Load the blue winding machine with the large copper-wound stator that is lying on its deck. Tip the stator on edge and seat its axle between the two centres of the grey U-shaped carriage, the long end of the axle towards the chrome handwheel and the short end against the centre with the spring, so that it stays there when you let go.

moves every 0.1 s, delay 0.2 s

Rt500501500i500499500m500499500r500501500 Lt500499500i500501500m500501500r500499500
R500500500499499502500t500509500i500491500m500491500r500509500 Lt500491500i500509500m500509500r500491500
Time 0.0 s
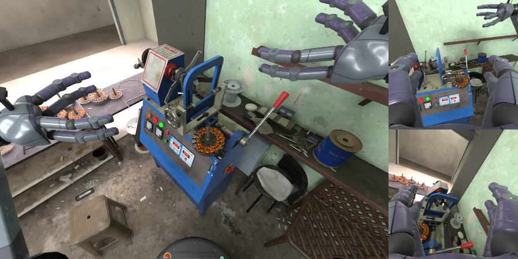C549 R555532348446507584574457551151t522413676i522587676m478587676r478413676e619615240 L439563328581507558557510419151t522588676i522412676m478412676r478588676e415632218

R500501500498498504500t500512500i500488500m500488500r500512500 Lt500488500i500512500m500512500r500488500
R499503499495496508500t500510500i500489500m500489500r500511500 L501501501500500499500t500489500i500511500m500511500r500489500
R498505499491493514500t500507499i500490499m500490499r500510499 L502502503499499498500t500493500i500511500m500511500r500489500
R497508499487489520500t500505500i500489500m500489500r500511500 L503504504499499498500t500495500i500511500m500511500r500489500
R497511498483487526500t500505500i500489500m500489500r500511500 L503505504499499498500t500495500i500511500m500511500r500489500
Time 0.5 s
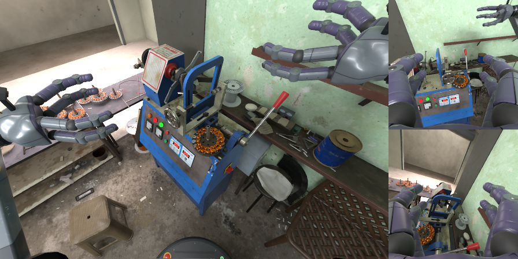C549 R555533347442507581575467557129t522425676i522574676m478574676r478426676e618616240 L440564328581506558558509419129t522574676i522426676m478426676r478574676e415632218

R496515498478485531500t500507500i500488500m500488500r500512500 L503507504498498497500t500494500i500504500m500504500r500496500
R495519498473483534500t500508500i500489500m500489500r500511500 L504508505498498497500t500493500i500504500m500504500r500496500
R494523498470482536500t500509500i500489500m500489500r500511500 L505509505499499497500t500502500i500502500m500502500r500498500
R494525498467482536500t500509500i500488500m500488500r500512500 L504511506498499496500t500496501i500515500m500515500r500485500
R494528498466482535500t500509500i500488500m500488500r500512500 L504512506498498496500t500497500i500501500m500501500r500499500
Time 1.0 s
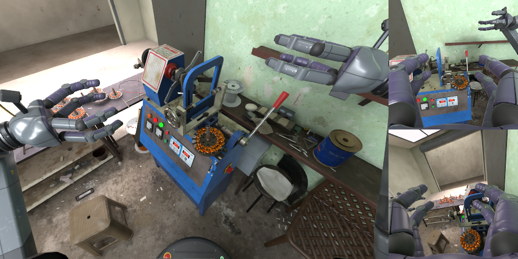C549 R552540345420497561556535575100t522436676i522556676m478556676r478444676e608623239 L442567331580504560560504420109t522565676i522437676m478437676r478563676e419633216

R493530498465482535500t500509500i500488500m500488500r500512500 L504512505498498497500t500494500i500504500m500504500r500496500
R493532497463482534500t500509500i500488500m500488500r500512500 L505513505498498497500t500498499i500494500m500494500r500506500
R493534497462482533500t500511500i500490500m500490500r500510500 L505515506498498497500
R493535498461482532500t500512500i500495500m500495500r500505500 L505515506498498497500
R492536499460481532500t500512500i500497500m500497500r500503500 L505515505498499497500
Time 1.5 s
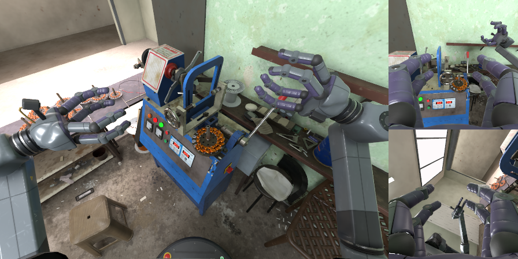C549 R548556343412474541489593535067t522451676i522538676m478538676r478462676e596630229 L444574334578501563563497422101t522561676i522441676m478441676r478559676e425633213

R492537499460481532500t500502500i500494499m500494499r500506499 L505516506498499498500
R492538498459481532500t500509497i500482495m500482495r500518495 L505517507498498498500
R491539498459480531500t500503499i500496499m500496499r500504499 L505517506498498497500
R492539498459480531500t500511498i500491498m500491498r500509498 L506517505498498497500
R492539499459481532500t500500502i500510503m500510503r500490503 L506518507497499498500
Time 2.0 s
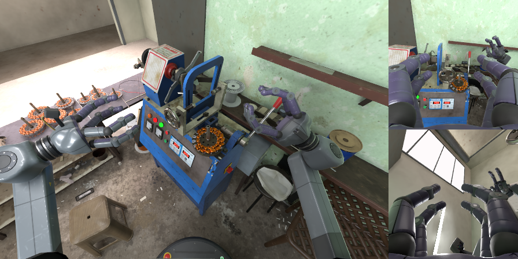C549 R544575342421452539438563452038t522466675i522524674m478524674r478476674e588631214 L447583338576499565565491424103t522561676i522439676m478439676r478561676e432633209

R492539500458481532500i500509502m500509502r500491502 L506519507497499498500
R491538501458480532500 L506519507498498498500
R491538501459480533500t500499500 L506518507498498498500
R492538501459481533500 L508518507497499498500e511500500
R492537502458482534500 L508519508497499498500
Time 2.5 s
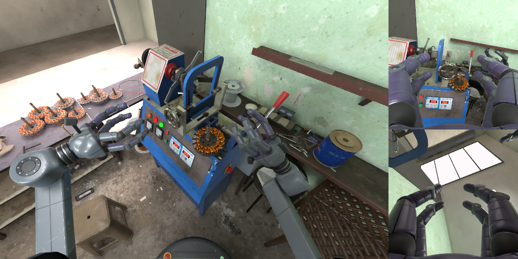C549 R540597343436446554456468416046t522467676i522532676m478532676r478468676e587627201 L450593342574498567566485427103t522561676i522439676m478439676r478561676e438633206

R491535503458483534500 L508519508498499498500
R491534503458483534500 L507519508498499499500
R491532504458484535500 L508518509497499499500
R492531505458486536500 L509517509497499498500
R492530506458487536500 L509517509498499498500
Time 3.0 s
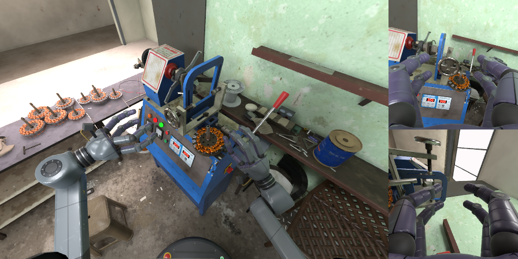C549 R536617345446460574523409467046t522467676i522533676m478533676r478467676e593621194 L454604347573499569567479429103t522561676i522439676m478439676r478561676e443633206

R491529507458488536500 L509518510498499499500
R491526509460490534500 L510517510497499499500
R491524510464492530500 L511516510
R492521510469494525500 L509514510498499499500
R493516509475496520500 L509512509e508501505
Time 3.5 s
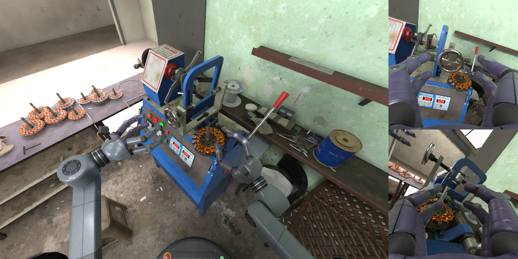C549 R531634349447487583576449540046t522467676i522533676m478533676r478467676e604616197 L460613352572499570567474431103t522561676i522439676m478439676r478561676e446633207

R494513508482497514500 L507510507
R496510507489498508500 L506508506
R497507505494499504500 L505505504499500500500
R498504503 L503503503
R499501501
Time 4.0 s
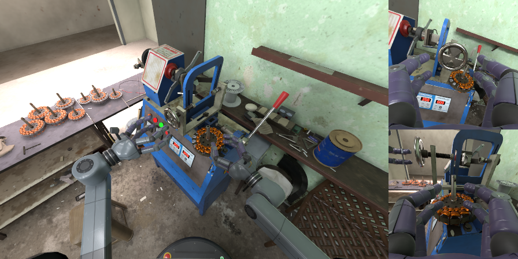C549 R528642354443500582582491557046t522467676i522533676m478533676r478467676e610615205 L464619356571500570567472432103t522561676i522439676m478439676r478561676e449634210

hold
hold
L501500500
L504500503
L508500508t500499500i500501500m500501500r500499500
L515501514
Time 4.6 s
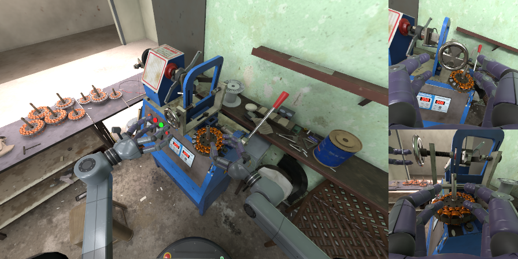C549 R527643354443501582582491557046t522467676i522533676m478533676r478467676e610616206 L465619357571500570567472432103t522561676i522439676m478439676r478561676e449634210

L520501519t500497500i500502500m500502500r500498500
L520500519t500495500i500505500m500505500r500495500
L516500515500499500500t500497500i500502500m500502500r500498500e508502512
L510500510t500491500i500509500m500509500r500491500e508501508
L506499505t500497500i500507500m500507500r500493500
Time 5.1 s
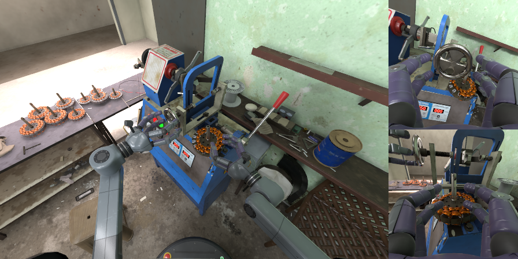C549 R527643354443501582582491557046t522467676i522533676m478533676r478467676e610616205 L473620365571500570567472432096t522557676i522442676m478442676r478558676e450636216

L503500502t500489499i500521498m500521498r500480498
L501501501498500498500t500479497i500533494m500532494r500468494
L500500500486500486500t500475497i500538493m500535493r500464493
L500500499472500473500t500479498i500532495m500529495r500469495
R500500500 L500500499466500467500t500483498i500528496m500525496r500473496e507500502
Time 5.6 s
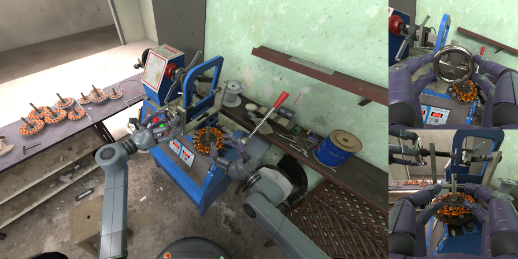C549 R527643354443501582582491557046t522467676i522533676m478533676r478467676e610616205 L476619368571500571566467433084t522552675i522449676m478451676r478550676e453636219

L499500500465500466500t499486499i500524497m500521497r500477497
L499500500465500467500t499487499i500522498m500518498r500479498e493500499
L499501500466500467500t499488499i500520498m500517498r500481498e487500498
R499500501 L499501500466500467500i500519498m500516498
R499501502 L499501500466500467500
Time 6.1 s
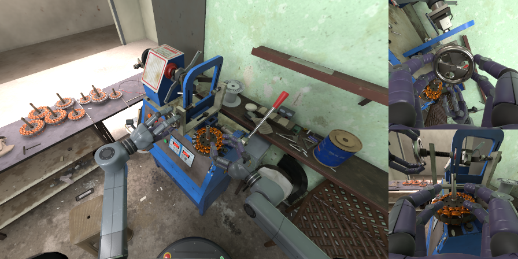C549 R527643354443501582582491557046t522467676i522533676m478533676r478467676e610616206 L475619368571500571524406477084t522552676i522449676m478451676r478550676e453636219

R499501502 L499501501465500467500t500486499i500521498m500518498r500479497e507500502
R498502504 L499501501465500466500
R497503506 L499502501465500466500
R496503508 L499502501466500467500
R495503509 L499502501466500468500e491501498
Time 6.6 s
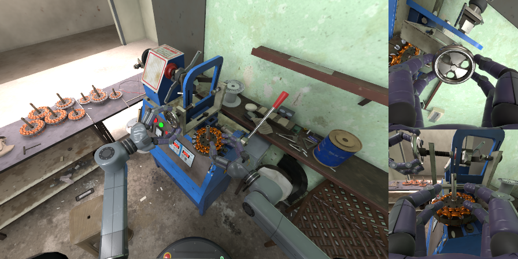C549 R526644356443501582582491557046t522467676i522533676m478533676r478467676e609617207 L475619368571500570462416539084t523552676i522449676m478451676r478551676e453636220

R494503510 L499503501465500467500
R493503511 L499503501464500465500
R493503512 L499503500463500465500
R493503512499501500500 L499503500463500465500t499488499i500520498m500517498r500480498
R493503511 L500504500464500465500e509499501
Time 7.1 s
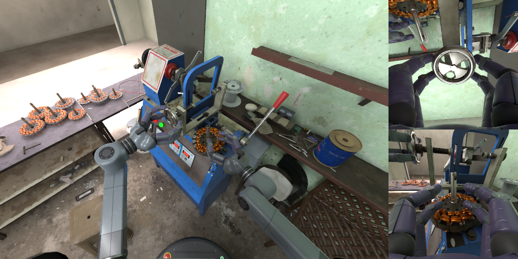C549 R523645361443501582582491557046t522467676i522533676m478533676r478467676e606621211 L475619368571500570430494571084t523552676i522449676m478451676r478551676e453636220

R493501510 L500504500465500467500e502500500
R494500509 L500504500466500467500e490501497
R495501509 L500504500465500466500e492501497
R495501508 L500503499463501465500e502500500
R496500507 L501503499463501465500
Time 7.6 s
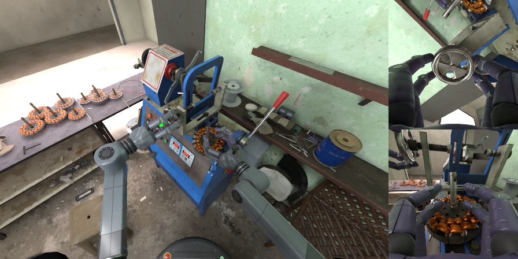C549 R520646366444501583582492556046t522467676i522533676m478533676r478467676e601625215 L475619368571499570455576546084t522552676i522449676m478450676r478550676e452636220

R497499506 L501503499464500465500
R497500504 L501502499465500466500
R498500502 L501502499466501467500t500489499r500482498e492500497
R498500502 L501502499466501467500
L501502499465500467500
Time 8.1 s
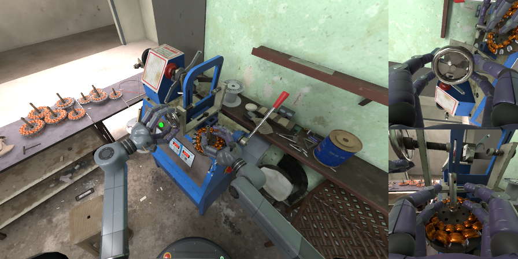C549 R517646369444502583582492556046t522467676i522533676m478533676r478467676e599627218 L475619368571499571518597483084t522551676i522448676m478450676r478550676e454636220

R500500501 L501501499465500466500t500494499i500511499m500510499r500490499
L501501499465500466500t500499500i500501500m500501500r500499500
L501501499470500471500t500501500i500499500m500499500r500501500
L501501499483500484500t500503500i500498500m500498500r500503500
L501500500495500495500t500504500i500498500m500497500r500504500
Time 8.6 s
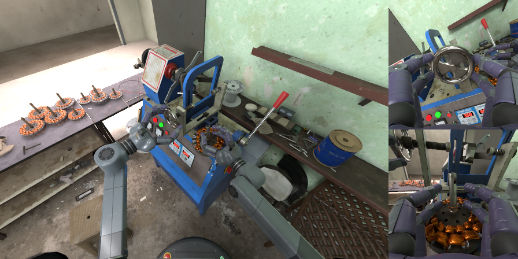C549 R517646370444502583582492556046t522467676i522533676m478533676r478467676e599627219 L475619367571500571565540435086t523552676i522447676m478449676r478550676e453636219

Lt499505500i500496500m500495500r500506500
Li500496500m500495500
Rt500505500i500495500m500495500r500505500 L500500500504500503500m500497500
L499500500517500515500i500501500
Rt500505500i500495500m500495500r500505500 L499500500529500528500e496501500
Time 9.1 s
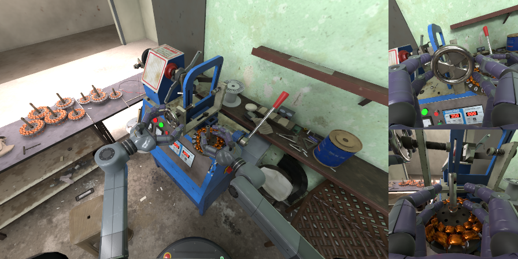C549 R517646370444502583582492556046t522467676i522533676m478533676r478467676e599627219 L475620367571500571568528432097t522558676i522441676m478443676r478556676e454636219

R499500500500499500500t500505500i500495500m500495500r500505500 L500500500534500533500
Rt500505500i500495500m500495500r500505500 L500500500535500534500
Rt500505500i500495500m500495500r500505500 L500500500535500534500e494500500
Rt500505500i500495500m500495500r500505500 L500500500534500534500
Rt500505500i500495500m500495500r500505500 L500500500534500534500
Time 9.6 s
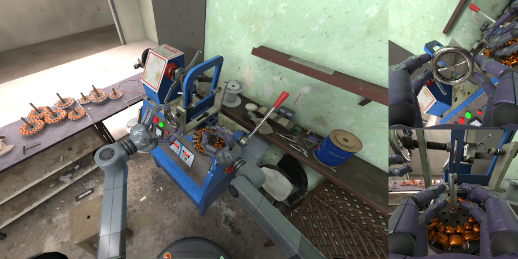C549 R517646370443502582582492557029t522477676i522524676m478524676r478475676e599627220 L475620367571499570534588466096t522558676i522442676m478443676r478557676e451636219

Rt500505500i500495500m500495500r500505500 L499500500535500534500e496500500
Rt500505500i500495500m500495500r500505500 L500500500535500533500
Rt500505500i500495500m500495500r500505500 L501500500535500533500
Rt500499500i500495500m500495500r500505500 L500500500535500534500
Rt500502499i500498499m500498499r500502499 L499499500535500535500e497501500
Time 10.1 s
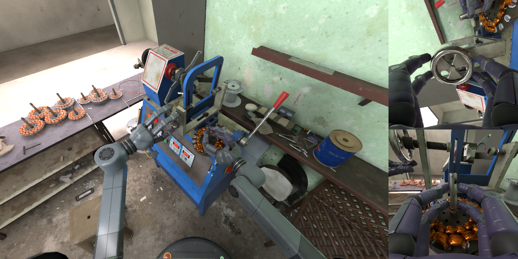C549 R517646370443502582582492557015t522484676i522518676m478518676r478483676e600627220 L475620368571499570471591530096t522558676i522442676m478443676r478557676e448636218

R500500500t500512495i500484493m500484493r500516493 L500500500536500535500
Rt500522490i500471485m500471485r500529485 L500500500537500535500
Rt500526486i500464480m500464480r500535480 L500500500536500535500
R501499499t500525487r500534481 L500499499536500535500e498500499
R501497499 L500500499537500535500
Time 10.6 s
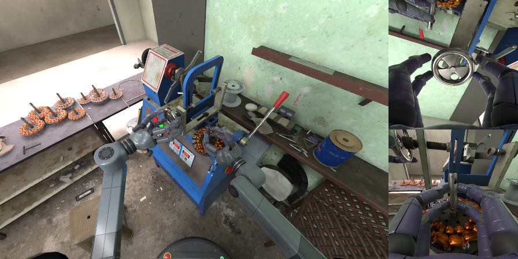C549 R517646370443502582582492557011t522485675i522515675m478515675r478485675e600627219 L475620367572500570431518571096t522558676i522443676m478443676r478557676e446636218

R502494498 L500500500536500535500
R502490498 L501500500535500534500
R503484497 L500499499535500533500e500499499
R503478496 L500499498535500533500
R504475495 L500499498535500534500
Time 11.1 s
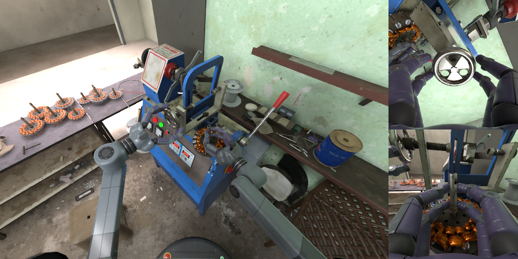C549 R517645369443502582582492557010t522486675i522515675m478515675r478485675e600626218 L475620367572501570450430552096t522558676i522443676m478443676r478557676e443636218

R505474494 L500500499535500534500e500500499
R505472494 L500500499535500533500
R505474495 L500500499535500533500
R504479495 L500500499535500534500
R502485496 L500499499535500534500e500500499
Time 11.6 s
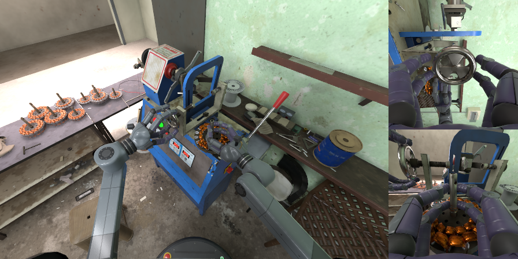C549 R520633367443502582582492557010t522486675i522515675m478515675r478485675e601625214 L475620367571501570509401491096t522558676i522443676m478443676r478557676e443636217

R501490497 L500499499535500533500t500497500i500502500m500503500r500498500
R501494499 L500500499535500533500t500495500i500505500m500505500r500495500
L500500499535500533500t500495500m500505500
L499500499526500525500t500501500i500505500m500505500r500495500e501500500
L499500499511500511500i500505500m500505500r500495500
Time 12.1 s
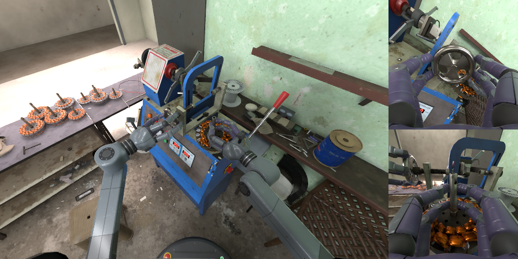C549 R521628366443502582582492557010t522486675i522515675m478515675r478485675e602624212 L475620367571500570562451438090t522555676i522445676m478446676r478554676e442636217

Lt500494500i500508500m500507500r500493500
Lt500481499i500523497m500522497r500477497
Lt500472496i500538492m500535492r500463492
Lt500472495i500541491m500537491r500461491
Lt500476496i500536493m500533493r500466493
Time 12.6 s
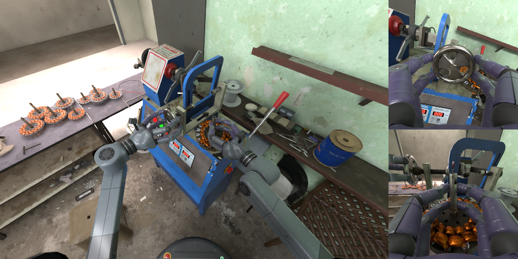C549 R521628366443502582582492557010t522486675i522515675m478515675r478485675e602624212 L475620367571500570568472432085t522552676i522448676m478452676r478549676e442636217

R499496498 Lt500480497i500531495m500527495r500472495
Lt500483498i500526496m500523496r500477496
Lt499486498i500523497m500519497r500481497
Lt499487499i500521498m500517498r500483498
Lt499488499i500519498m500516498r500484498
R500497498501500499500 L499499498497500497500
R500496499502500499500 L499499498484500484500i500520498r500483498
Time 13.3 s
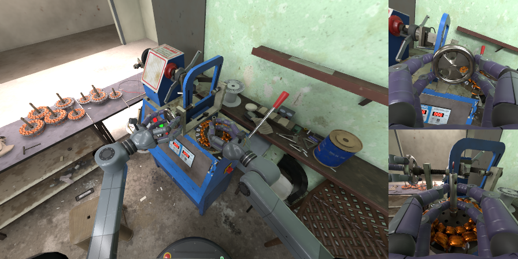C549 R521628365443502582582492557010t522486675i522515675m478515675r478485675e602624212 L475620367571500571568472432085t522552676i522448676m478453676r478549676e442636217

R500495499502500498500 L498499498471500472500t500487499i500522498m500517498r500482498
R500494500503500496500 L498499499466500467500e501500500
R501493500505499495500 L498499499465500466500
R501491501507499493500 L498499499464500465500
R502491501508499491500 L498500500464500466500e502500501
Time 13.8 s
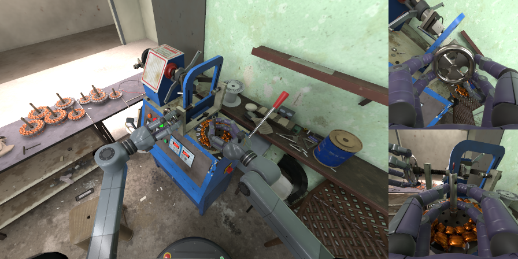C549 R521626366443501582581487557010t522486675i522515675m478515675r478485675e602624213 L476620367571500570545423455085t523552676i522449676m478453676r478549676e442636217

R502489501510499489500 L497500500465500466500
R502489502510499489500 L497500500465499466500
R502488503510499488500 L497501500464499466500e502501501
R502488503511499488500 L497501500464500466500
R502488502511499488500 L497502501464500466500
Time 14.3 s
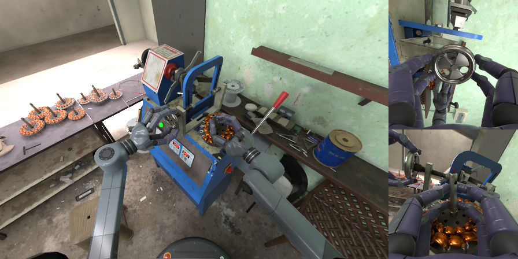C549 R523622367441499581576464554010t522486675i522515675m478514675r478485675e607621216 L475619367571500570484403517084t523552676i522449676m478453676r478549676e442636217

R502489502511499488500t500524488m500467482 L497503501464500466500e503500501
R502489503511499488500 L497503500464500466500
R502491504511499488500 L497504500463500466500
R501493504511499487500 L497504500463500465500i501520498m501517498e503500500
R500494503512498487500 L497504500463500465500e506500500
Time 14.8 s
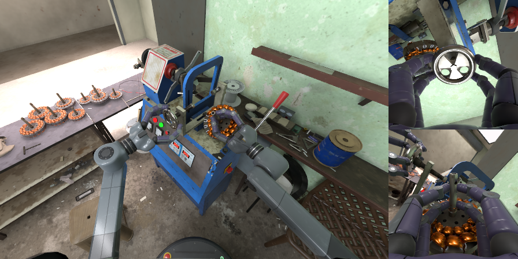C549 R524617368439496579564438546010t522486675i522515675m478513675r478484675e612619219 L475618367572500570436461566084t523552676i522449676m478453676r478549676e444636218

R501494503512498487500 L498505499462500465500e505500500
R501496504512499487500m500470483r500537481 L498505499462500464500
R500497504512499487500 L499505498462500464500
R500496504512499487500 L499505498463501465500
R501496504512499487500 L500505498464501466500i501520497m501516498r501483497e505499500
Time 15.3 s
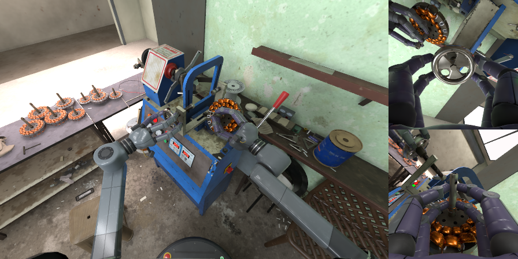C549 R525616370436495576546418533010t522486675i522515675m478512674r478482675e617616224 L475618368571499570441554560084t523552676i522449676m478452676r478549676e446636218

R501496503511499487500 L500504497464501466500t499488499i501519498m501516498r501483498e507499499
R501496503511499487500 L500504497464501466500t499489499i501519498m501516498r501484498e505500498
R500496503512499487500m500472485r500538480 L501503496464501466500t499490499i501518498m501515498r501486498e504500498
R500496502512499488500 L501502496464500466500i501518498m501515498r501486498e505499498
R500496502511499488500 L501502496465500466500i501518498m501515498r501486498e506499498
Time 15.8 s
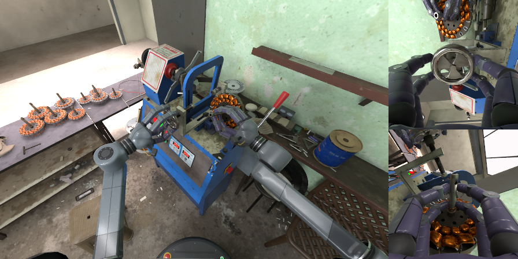C549 R525615372433495574526405516010t522486675i522515675m478511674r478481676e619614228 L475619368571499570496600505084t522551676i522448676m478451676r478548676e448636218

R501497501509499490500 L501501496465501466500i501518498m501516498r501487498e506499499
R501496501507499492500 L500501497465501466500t500492500i501515499m501513499r501489499e505499500
R500496500506499493500 L500500497465500466500t500497500i500507500m500506500r500495500
R500496500505500495500m500475486r500540479 L500500497465500466500t500501500i500499500m500499500r500501500
R500497499504500497500 L500499497474500475500t500502500i500498500m500498500r500502500
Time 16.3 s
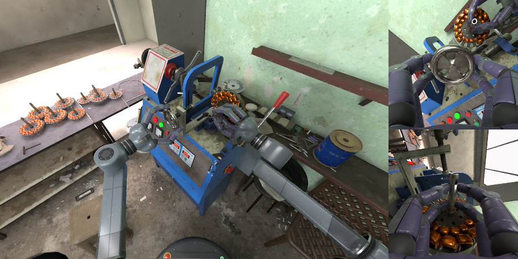C549 R525615374431495572510401503010t523486675i522515675m478510674r478480676e621613231 L475620367571500571554565446085t522551676i522447676m478451676r478548676e451636218

R500497499 L500499498488500488500t500503500i500497500m500497500r500503500
R500497499502500498500 Lt500504500i500497500m500497500r500504500e504500501
Lt500504500i500495500m500493500r500508500
Li500497500m500495500
L499499499504500504500i500500499r500504500
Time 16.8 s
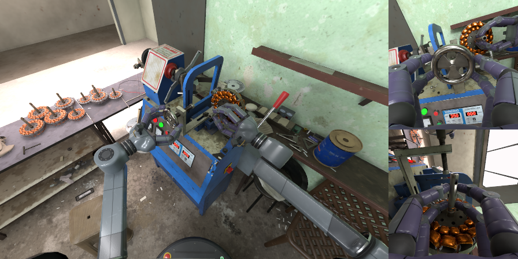C549 R525615374430495572508400501010t523486675i522515675m478510674r478481676e621612232 L475620367571500571568527432093t522555676i522443676m478447676r478552676e453636218

R498497500 L499500499517500516500i500501500
R497497501 L500500499529500528500i500501500
R495497504 L500500499534500533500e495500500
R494497506 L500499499535500534500
R492497508 L499499499535500534500
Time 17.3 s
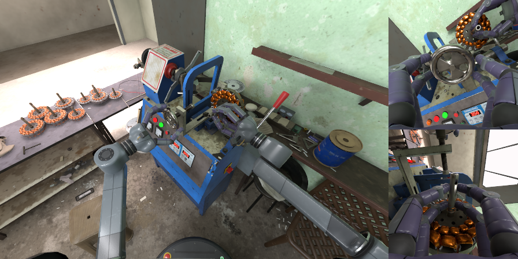C549 R525615375431495572508400501010t523486675i522515675m478510674r478481676e621613232 L475620367571500571554564446096t522557676i522442676m478443676r478558676e451636218

R490497510 L499499499535500534500e496501500
R488497512m500476487r500541478 L499499499535500533500
R487497513 L500499499535500533500
R486497514503500498500 L500500499535500534500e496500500
R487497514 L500499499535500534500
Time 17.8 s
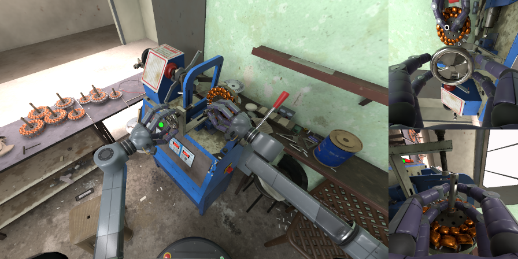C549 R519615381431495572508400500010t523486675i522515675m478510674r478481676e618615239 L475619367571499570497600505096t522557676i522442676m478443676r478558676e449636218

R487497513 L500499499535500534500
R488497512 L500499498535500534500e496500500
R489497511 L500499498536500535500
R490496510502499498500 L500499499537500535500
R492496509 L500499499536500535500e498500500
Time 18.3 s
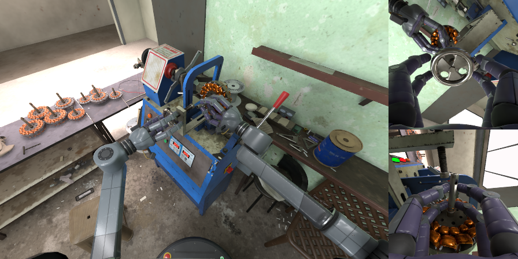C549 R512615389431494572508400500010t523486675i522515675m478510674r478481676e613619248 L475619367572500570441554560096t522557676i522442676m478443676r478558676e446636217

R493497507 L499500499536500535500
R494497505m501476488r501541477 L499499498535500534500
R494496504 L500499498535500533500e498499499
R495497504 L500499498535500533500
R497497504 L500500499535500534500
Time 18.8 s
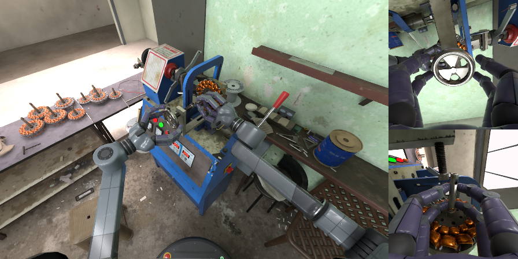C549 R508615393430494571508400500010t523486675i522515675m478510674r478481676e610619254 L475619367572501570435463567096t522557676i522442676m478443676r478558676e444636217

R497496503 L500500499535500534500e499500499
R497496502 L500499499535500533500
L500499499535500533500
R499497499 L500499498535500534500
R499497499t499524488i501465481m501477489r501542477 L500499498535500534500e501500499
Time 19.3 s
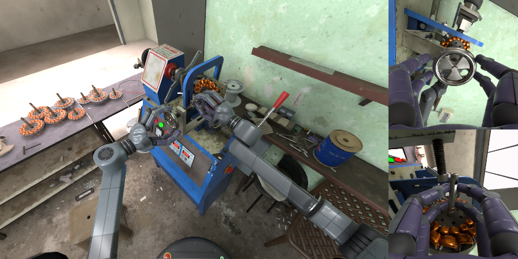C549 R506615396430495571507400500010t523486675i522515675m478510674r478481676e608620257 L475620367571501570482403519096t522557676i522442676m478443676r478558676e443636217

L500499499535500533500
L500499499535500533500
L500499499535500534500t500499500i500502500m500502500r500499500
L500499498535500534500t500495500i500505500m500505500r500496500e501500499
L500499498535500533500
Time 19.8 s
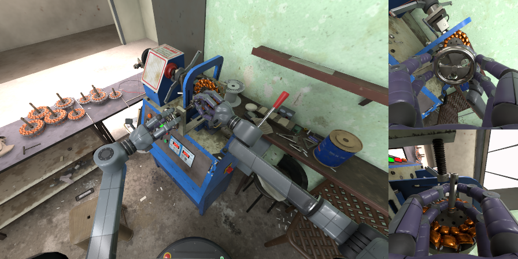C549 R506615396430495571507400500010t522486675i522515675m478510674r478481676e608620257 L475620367571501570544422456096t522557676i522442676m478443676r478558676e442636216

L500499499527500525500t500501500i500505500m500505500r500495500
L500500499513500512500i500505500m500505500r500495500
Li500501500r500495500
Ri501465481m501477489r501542476 L499499499500500500500t500496500i500506500m500506500r500494500
Lt500484499i500522497m500520497r500479497
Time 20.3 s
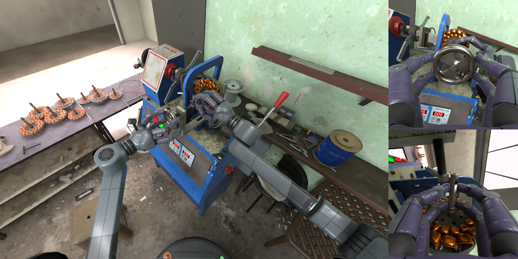C549 R506615396430495571507400500010t522486675i522515675m478510674r478481676e608620257 L475620367571500571568473432090t522556676i522447676m478450676r478552676e442636216

L500499498t500474497i500537493m500534493r500464493
L500499498497500497500t500474496i500539491m500537491r500461491
L499499498485500486500t499478497i500534493m500531493r500468493
L498498497472500473500t499484499i500526496m500523496r500477496e501500500
L495498496466499467500t499491500i500517498m500513498r500489499
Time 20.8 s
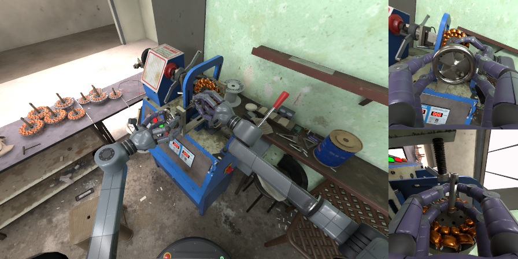C549 R506615396430495571507400500010t522486675i522515675m478510674r478481676e608620257 L475620367571500570566466433081t523550675i522451676m478455676r478546676e442636216

R499496498 L494498496464499466500t499495500i500510499m500507499r500495500
R499496498 L494498496464499466500t499497500i500506500m500502500r500499500e501499499
Ri501465480m501478489r501542475 L494499497464499466500t499499500i500503500m500499500r500501500
L494499497464499466500i500502500m500499500
L494500497464500466500t500496500i500505499m500502499r500496499
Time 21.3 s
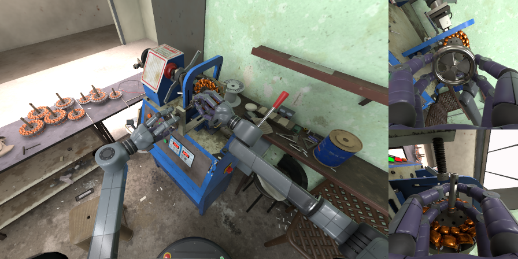C549 R506615396430495571507400500010t522486675i522515675m478510674r478481676e608620257 L476620367571500570523406476082t522552676i522452676m478456676r478547676e442636217

L495500498464500466500t500491500i500511499m500509499r500488499e502500500
L495500498464499466500t500486499i500518497m500516497r500481497
R500497499502501498500 L495501498465499466500
R500497499501501498500 L494502498465500466500t500489499i500515498m500514498r500484498
R499496499i501465481m501478489r501542475 L494502498464500466500t500492500i500511499m500509499r500488499e502500500
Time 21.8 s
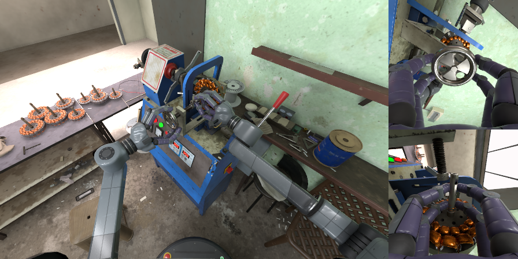C549 R506615396430495571507400500010t522486675i522515675m478510674r478481676e607620257 L476619367571501570461417540081t522552676i522452676m478455676r478548676e443636217

R499496500i501465481m501478489r501542475 L494503498464500466500t500494500i500509499m500507499r500490499e504500499
Ri501465480m501478489r501542475 L495503497464500465500t500495499i500508499m500506499r500492499e503500499
R500497500i501465481m501478490r501542475 L495504497463500465500i500507499e502500499
Ri501465481m501478490r501542475 L495504497463500465500i500508499e502500499
R499496500i501465481m501478490r501543475 L495504497463500465500t500495500m500507499r500491499e502500498
